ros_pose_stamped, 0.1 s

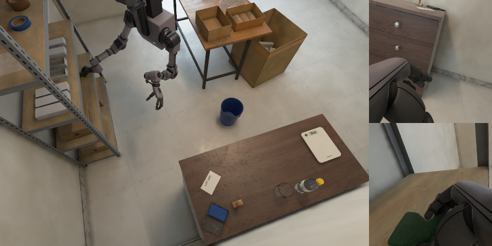R 565 -569 524, 71 -33 -62, -38 -92 5, 40, tips 15 17 125, 23 71 125, 5 72 127, -11 40 64, -27 38 59. L 448 361 765, 71 -6 -70, -4 -100 5, 96, tips 15 12 123, 26 -105 124, 5 -106 125, -16 -106 122, -40 -102 103. Base. Camera 910 1118 2093, -34 -31 -89, -66 76 -1
right_pose: {position: {x: 0.5648, y: -0.5688, z: 0.5240}, orientation: {x: 0.884, y: -0.164, z: 0.424, w: 0.109}}
right_gripper: {position: 0.0396}
right_thumb: {thumb_x: 0.0153, thumb_y: 0.0174, thumb_z: 0.1248}
right_index: {index_x: 0.0227, index_y: 0.0715, index_z: 0.1254}
right_middle: {middle_x: 0.0050, middle_y: 0.0725, middle_z: 0.1266}
right_ring: {ring_x: -0.0114, ring_y: 0.0403, ring_z: 0.0645}
right_little: {little_x: -0.0271, little_y: 0.0380, little_z: 0.0586}
left_pose: {position: {x: 0.4483, y: 0.3611, z: 0.7650}, orientation: {x: 0.923, y: -0.008, z: 0.383, w: 0.032}}
left_gripper: {position: 0.0960}
left_thumb: {thumb_x: 0.0150, thumb_y: 0.0120, thumb_z: 0.1231}
left_index: {index_x: 0.0259, index_y: -0.1054, index_z: 0.1244}
left_middle: {middle_x: 0.0050, middle_y: -0.1062, middle_z: 0.1253}
left_ring: {ring_x: -0.0161, ring_y: -0.1064, ring_z: 0.1217}
left_little: {little_x: -0.0397, little_y: -0.1020, little_z: 0.1032}
base: {forward: 0.0000, left: 0.0000, turn_left: 0.000}

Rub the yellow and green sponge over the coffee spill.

right_pose: {position: {x: 0.5888, y: -0.5266, z: 0.5229}, orientation: {x: 0.884, y: -0.165, z: 0.425, w: 0.108}}
right_gripper: {position: 0.0249}
right_thumb: {thumb_x: 0.0146, thumb_y: 0.0241, thumb_z: 0.1242}
right_index: {index_x: 0.0225, index_y: 0.0680, index_z: 0.1252}
right_middle: {middle_x: 0.0050, middle_y: 0.0671, middle_z: 0.1250}
right_ring: {ring_x: -0.0114, ring_y: 0.0404, ring_z: 0.0639}
right_little: {little_x: -0.0271, little_y: 0.0379, little_z: 0.0579}
left_pose: {position: {x: 0.4481, y: 0.3617, z: 0.7651}, orientation: {x: 0.923, y: -0.009, z: 0.383, w: 0.032}}
base: {forward: 0.0000, left: 0.0001, turn_left: 0.000}
